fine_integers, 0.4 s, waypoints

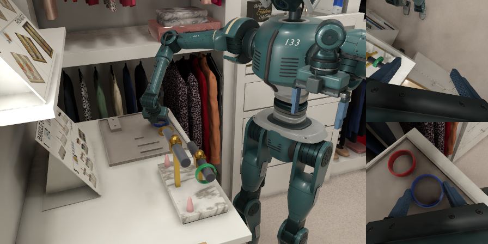R 267 -509 22, -48 -39 -79, -63 78 0, 69. L 308 267 338, 0 0 -100, 0 100 0, 110. Base. Camera 1034 617 710, -56 -69 -46, -77 64 -4
26732,-50853,2175,8381,-23533,2887,6907,30820,26666,33800,-22,31412,-6,11000,0,0,0

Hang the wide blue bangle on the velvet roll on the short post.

26723,-50853,4095,8391,-23544,2873,5910,30820,26665,33800,-23,31412,-7,11000,1,1,0
